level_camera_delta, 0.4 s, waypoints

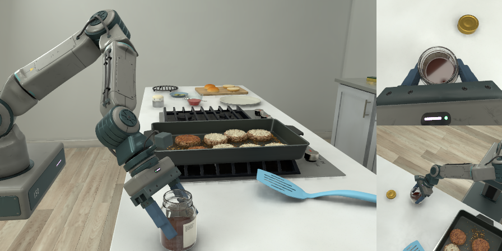R -15 358 536, 57 75 -33, -50 0 -87, 71. Camera 1323, 0 29 96, 100 0 0

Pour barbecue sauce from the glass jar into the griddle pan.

R500488500500500500490
